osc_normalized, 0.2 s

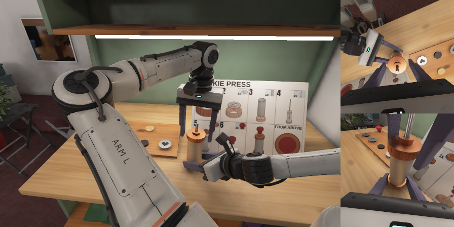R 450 313 21, 52 62 -58, 77 -64 0, 63. L 451 313 138, -1 0 -100, 7 100 0, 81. Base. Camera -8 272 492, 83 24 -51, 27 -96 -1

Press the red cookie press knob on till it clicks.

[0.000, 0.000, 0.000, 0.000, 0.000, 0.000, 0.17, 0.000, 0.000, 0.218, 0.000, 0.000, 0.000, -0.27, 0.000, 0.000, 0.000]
